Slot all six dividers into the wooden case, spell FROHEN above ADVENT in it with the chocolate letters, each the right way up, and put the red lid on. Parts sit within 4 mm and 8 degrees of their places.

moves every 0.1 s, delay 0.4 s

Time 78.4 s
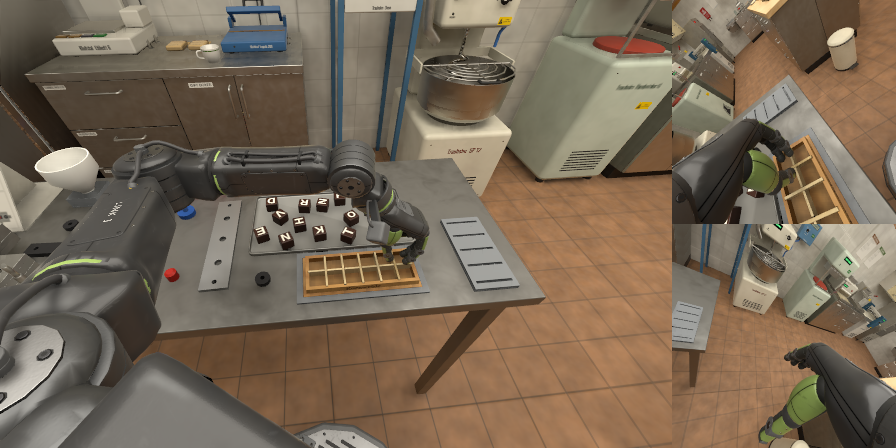C547 R632536266500600500544500590096t515488623i521606624m504606625r487607622l472604602e625537187 L529609332495600499401495486015t515468625i524438626m506438626r490460566l479461559e432566334 E527547

L491491540501466499500
L490496541501466499500
L490500541501465499500
L491505538502467499500e511499503
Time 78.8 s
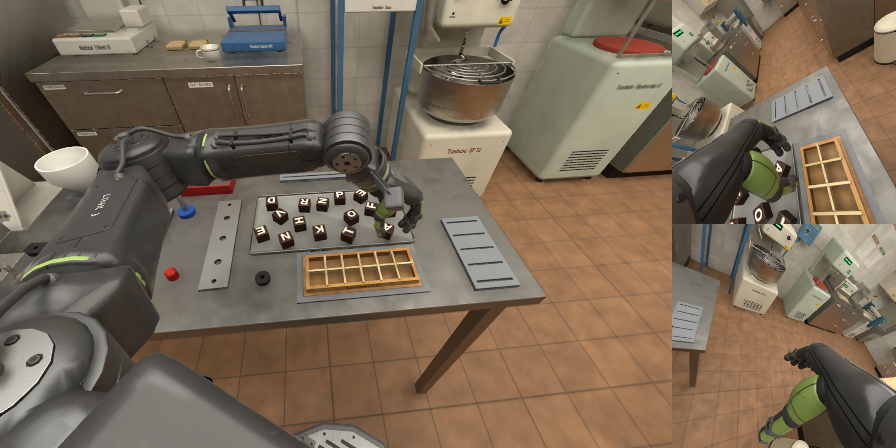C547 R632536267500600500544500590096t515488623i521606624m504606625r487607622l472604602e625537187 L526601344497600498411496454036t514478625i523428626m506427626r490460566l478461559e430562334 E527547

L492509533502471499500
L493512526501477499500
L495516518501484500500
L496514510501491500500
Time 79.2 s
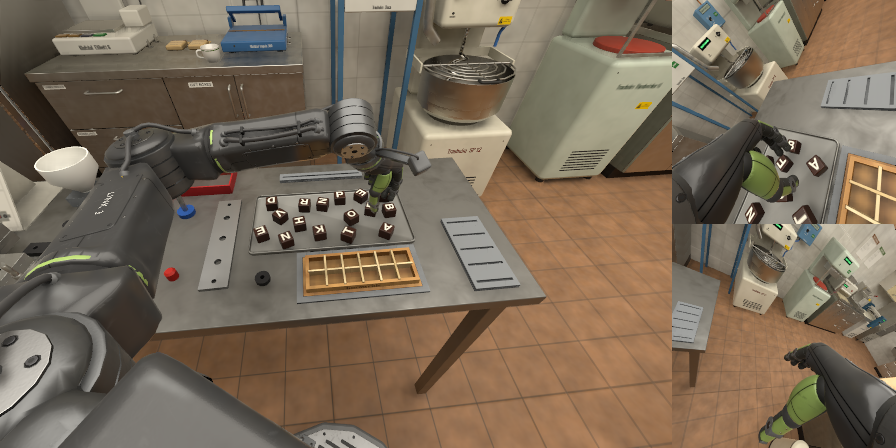C547 R632536266500600500544500590096t515488623i521606624m504606625r487607622l472604602e625537187 L522600362499600498446498416036t514479625i523428626m506427626r490460566l478461559e433561335 E527547

L498509503
hold
L499500499
hold
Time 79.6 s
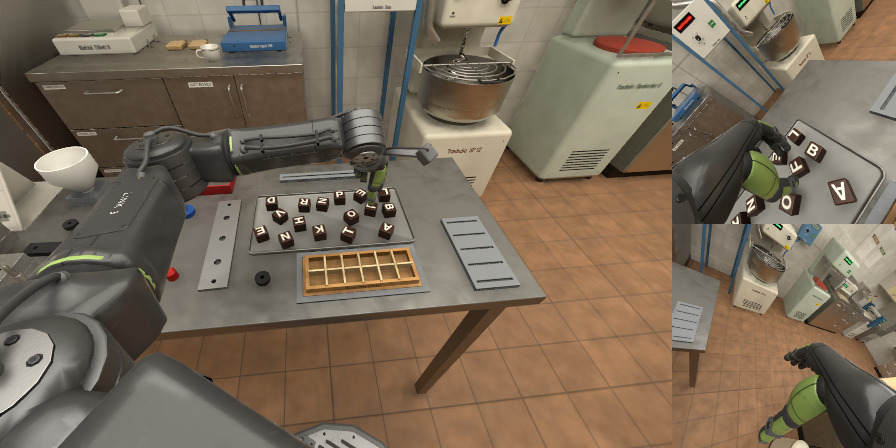C547 R632536266500600500544500590096t515488623i521606624m504606625r487607622l472604602e625537187 L520606372500600500474500403036t514479625i523428626m506427626r490460566l478461559e437562336 E527547

L499499500500500500500
hold
hold
hold
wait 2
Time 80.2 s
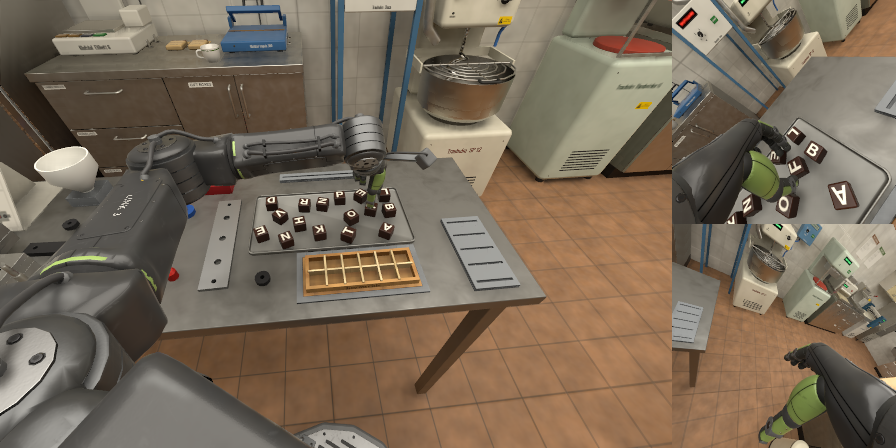C547 R632536266500600500544500590096t515488623i521606624m504606625r487607622l472604602e625537187 L520608373500600500475500403036t514479625i523428626m506427626r490460566l478461559e438564336 E527547

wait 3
L498503500500501500500
L498507500500502500500
L498510500500503500500
L499512500
L499511500500501500500
L499508499
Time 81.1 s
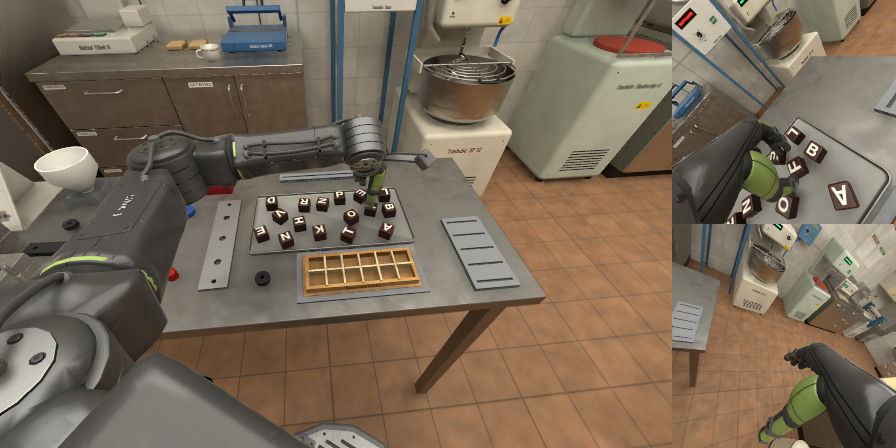C547 R632536266500600500544500590096t515488623i521606624m504606625r487607622l472604602e625537187 L520609373500600500474500403036t514479625i523428626m506427626r490460566l478461559e438564336 E527547

L499505499
Lt501494500i500506500m500506500
L499500500
Lt500494500i500506500m500506500
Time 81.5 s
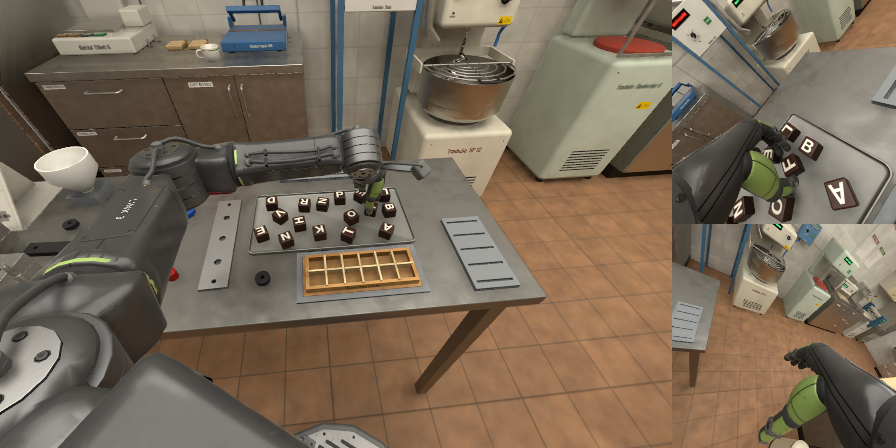C547 R632536266500600500544500590096t515488623i521606624m504606625r487607622l472604602e625537187 L520613373500600500472500404036t514479625i523428626m506427626r490460566l478461559e437566335 E527547

Lt500495500i500506500m500506500
Lt500499499i500502499m500502499
Lt501494498i500503498m500503498r500499499l501500499
L498499499t501491498i500503499r500500497l501500497
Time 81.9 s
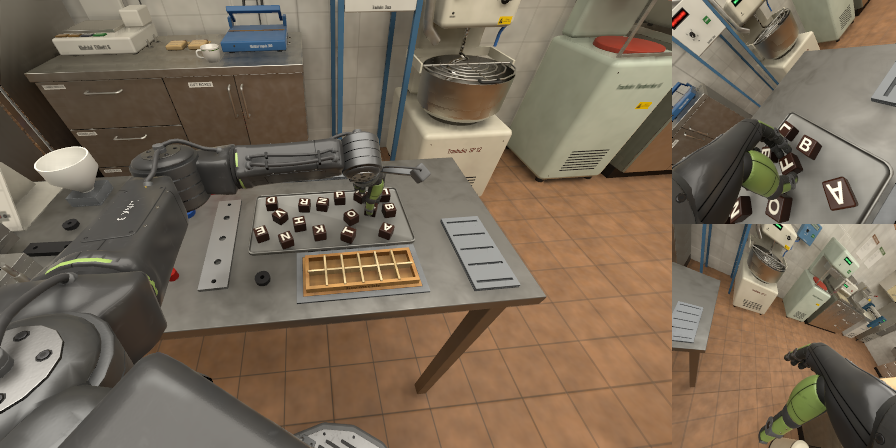C547 R632536266500600500544500590096t515488623i521606624m504606625r487607622l472604602e625537187 L520615373500600500472500404027t515474625i523432626m506432626r490460566l478461559e437567335 E527547

L498496499
L498493500r500500497l501500497
L499485499i499504499m500504499r500500497
L497479497500502500500r500500497l500500498e496488501
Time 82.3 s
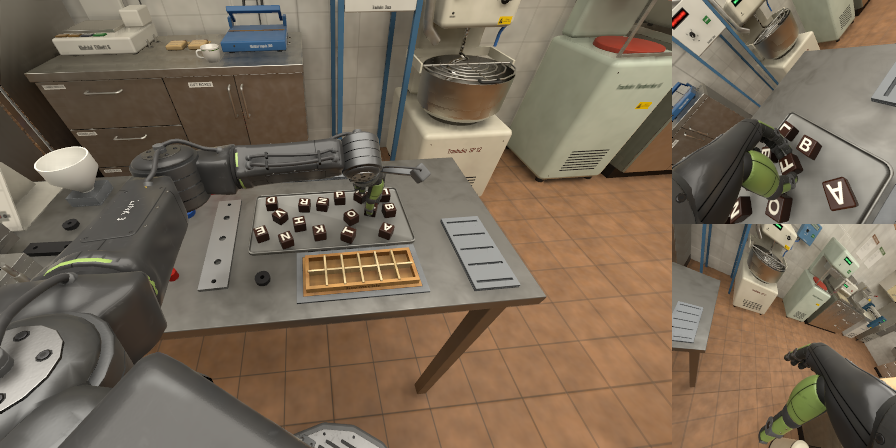C547 R632536266500600500544500590096t515488623i521606624m504606625r487607622l472604602e625537187 L520615373500600500472500404025t515474624i524434625m506434625r490460565l479461559e437567335 E527547

L492475492499507499500
L486475484498513499500r499499498l500499498
L479478475497521499500
L473482468495528499500
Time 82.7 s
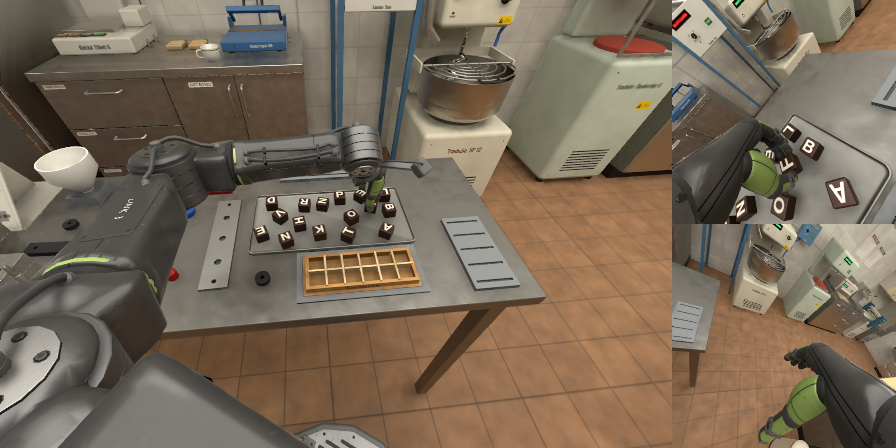C547 R632536266500600500544500590096t515488623i521606624m504606625r487607622l472604602e625537187 L520610373500600500471500404024t515473624i524434626m507434625r491460561l480461555e437566335 E527547

L469487463494532499500t501493498r500499498l500499499
L468492460494535499500
L468497459494536500500
L469501460494535501500
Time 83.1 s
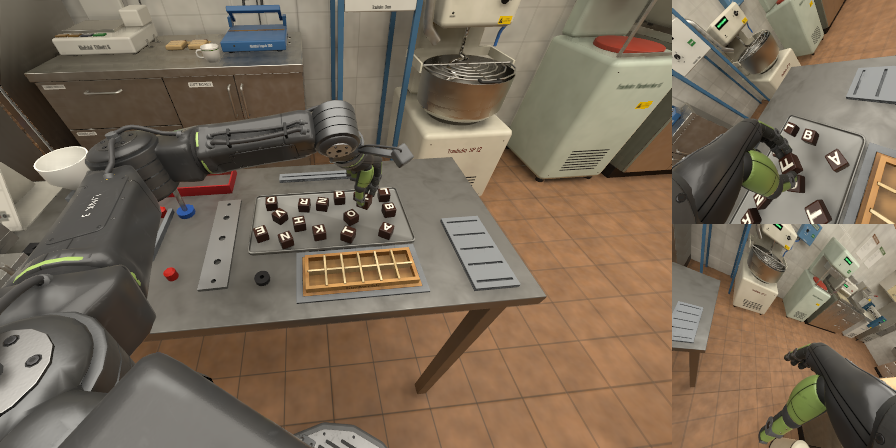C547 R632535266500600500544500590096t515488623i521606624m504606625r487607622l472604602e625536187 L513601364500600496449497414024t515473624i523434626m507434625r490460559l479460553e427561333 E527547

L471507462494532502500
L475511467495528502500e484499487
L481515475496521502500e489498491
L487516483497514502500e495502495
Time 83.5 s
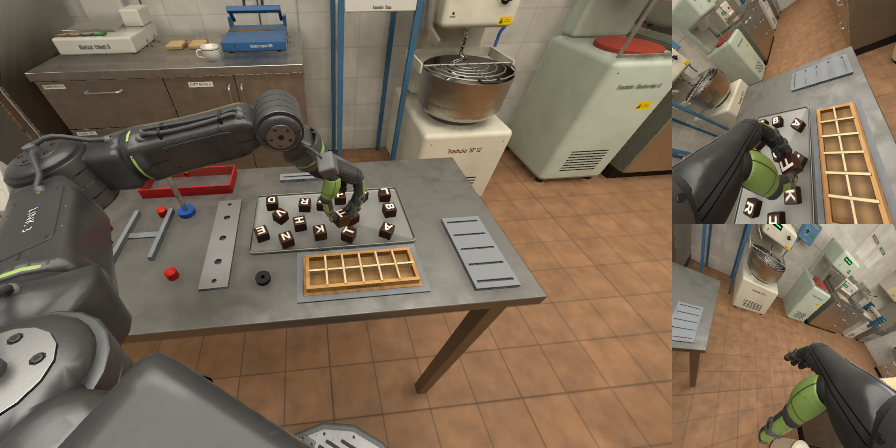C547 R632535266500600500544500590096t515488623i521606624m504606625r487607622l472604602e625536187 L500598347497599489413491451024t515473624i523434626m507434625r490459558l479459552e409559325 E527547

L493512491498508501500
L498507497
hold
hold
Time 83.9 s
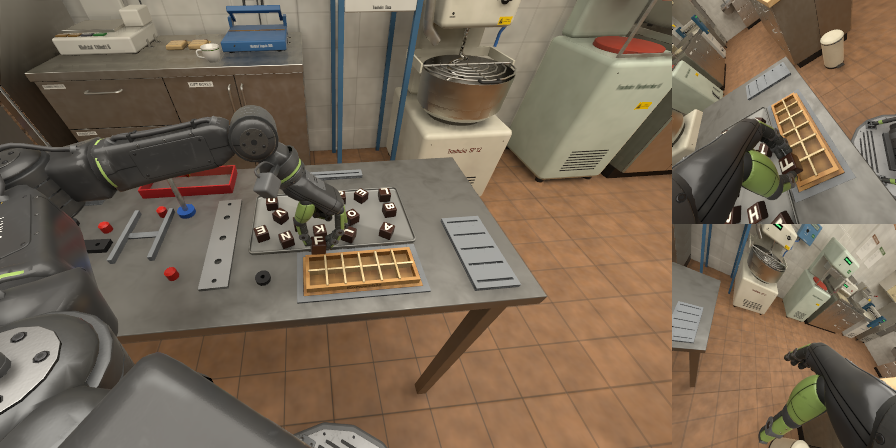C547 R632535267500600500544500590096t515488623i521606624m504606625r487607622l472604602e625536187 L490603335489598485402487486024t515473624i523434626m507434625r490459558l479459552e401559318 E527547

hold
hold
hold
hold
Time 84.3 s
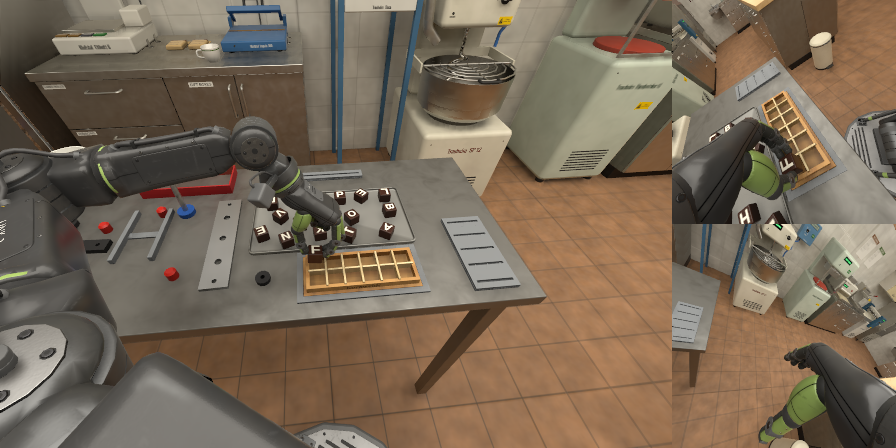C547 R632536267500600500544500590096t515488623i521606624m504606625r487607622l472604602e625537187 L489606333488598484401486491024t515473624i523434626m507434625r490459558l479459552e400560318 E527547

L500500499
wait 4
L499499500
hold
hold
hold
L500502499
L500505498501500501500
L500505498
L500504500
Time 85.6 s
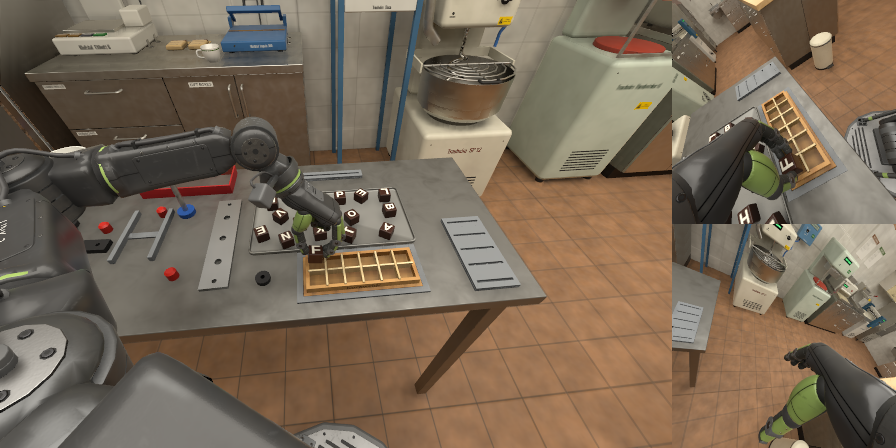C547 R632536267500600500544500590096t515488623i521606624m504606625r487607622l472604602e625537187 L489607333488598484401486491024t515473624i523434626m507434625r490459558l479459552e400560318 E527547

L501504502
L501504503500500499500
L500503500503500496500
L497503497507500493500
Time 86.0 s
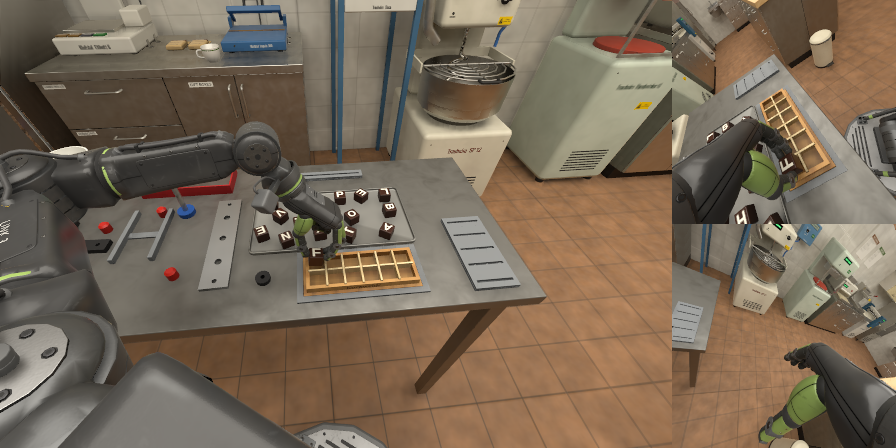C547 R632536267500600500544500590096t515488623i521606624m504606625r487607622l472604602e625537187 L490609333487598485402485491024t515473624i523434626m507434625r490459558l479459552e401561318 E527547

L495505495510500492500
L495506494511500492500
L496504496507500495500
hold
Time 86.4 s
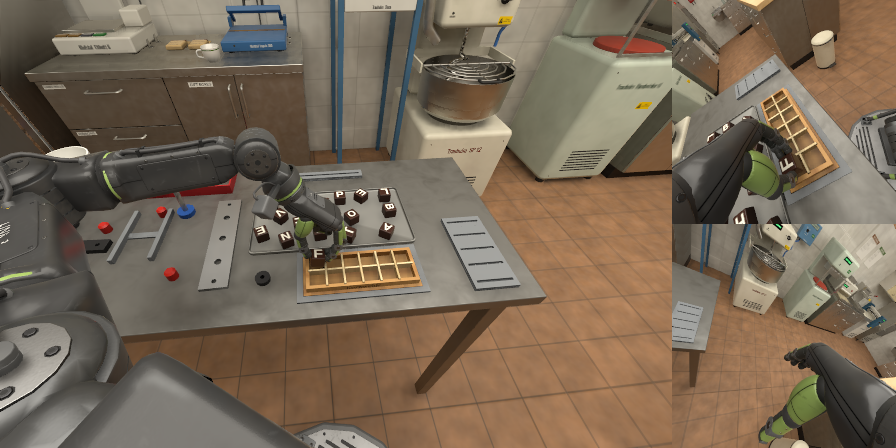C547 R632536267500600500544500590096t515488623i521606624m504606625r487607622l472604602e625536187 L490611334490599488401489491024t515473624i523434626m507434625r490459558l479459552e400562317 E527547

L500499500
hold
hold
hold
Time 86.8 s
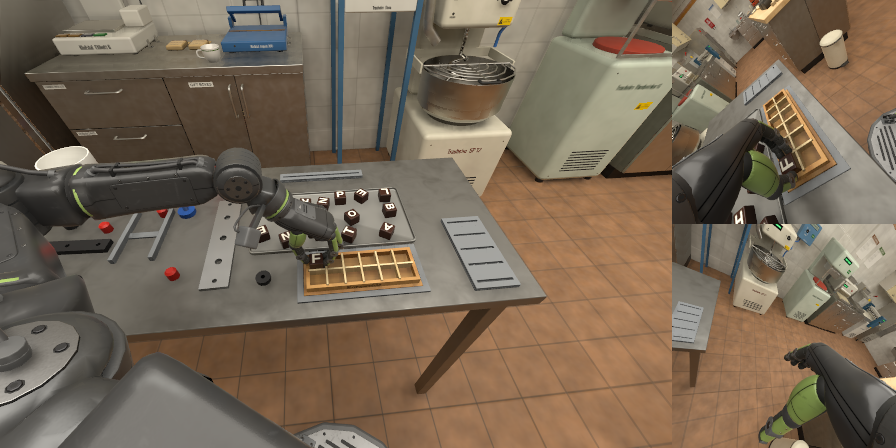C547 R632535267500600500544500590096t515488623i521606624m504606625r487607622l472604602e625537188 L489613333499600500401499490024t515473624i523434626m507434625r490459558l479459552e394561311 E527547

Lt500496499i500502499m500501499
Lt499500500i500501500m500501500
Lt500502500i500498500m500498500
Lt500504500i500496500m500496500
Lt500505500i500493500m500493500r500500502l500500502
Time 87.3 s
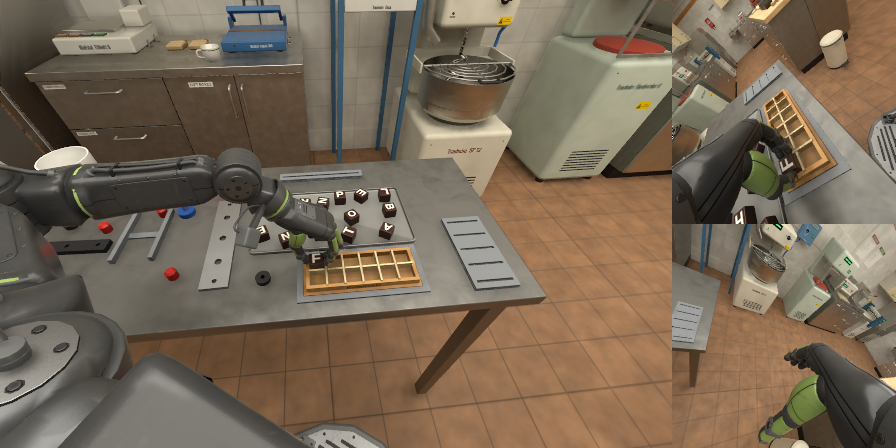C547 R632535267500600500544500590096t515488623i521606624m504606625r487607622l472604602e625537187 L489613333499600500401499490024t515473624i523434626m507434625r490459558l479459552e394561311 E527547

Lt500503500i500495500m500495500
Lr500501506l500502505
hold
Lr500501504l500500503
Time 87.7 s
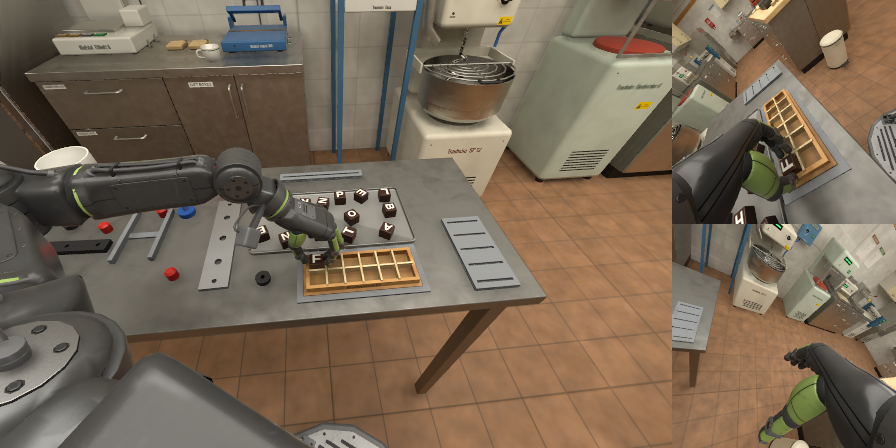C547 R632535267500600500544500590096t515488623i521606624m504606625r487607622l472604602e625537187 L489613333499600500401499490031t515477624i524431625m507431625r490459558l479459552e394561311 E527547

Lr500500502l501500502
L499498500r500500502
L499495499
L499489500l500500501
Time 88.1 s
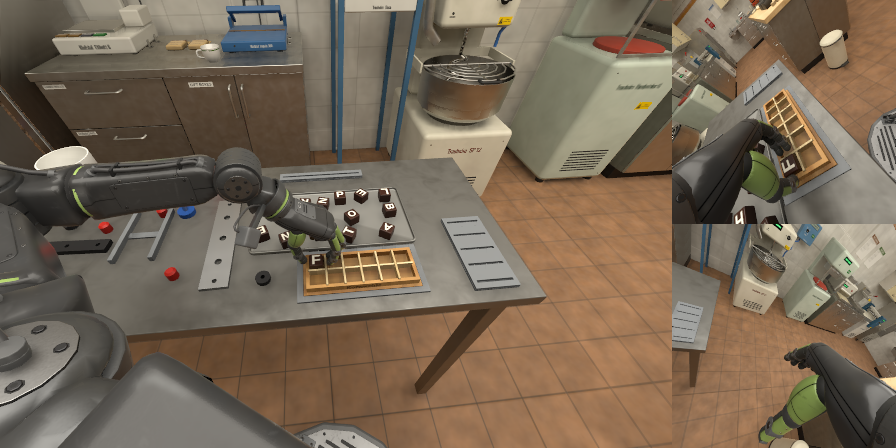C547 R632535267500600500544500590096t515488623i521606624m504606625r487607622l472604602e625537187 L489613333499600500401499490037t515479624i524427625m507427625r490460564l478461557e394561311 E527547

L498483501500499500500
L492480507500495500500
L483480515500490499500
L474485523500484499500
L467494529500480500500
